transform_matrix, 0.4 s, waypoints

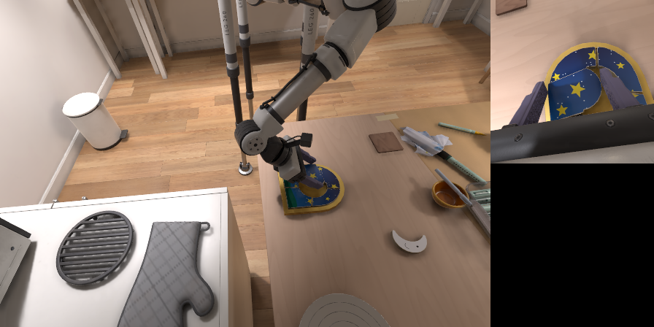R 675 188 40, -15 70 -70, 98 21 1, 75. Base. Camera 1095 124 603, -60 -18 -78, -17 98 -9
matrix: -0.156 0.977 -0.147 0.675 0.678 0.214 0.703 0.188 0.719 0.010 -0.695 0.040; gripper: 0.075
base: 0.000 0.000 0.000

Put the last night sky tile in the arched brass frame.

matrix: -0.162 0.975 -0.154 0.673 0.677 0.223 0.702 0.187 0.718 0.010 -0.696 0.029; gripper: 0.065
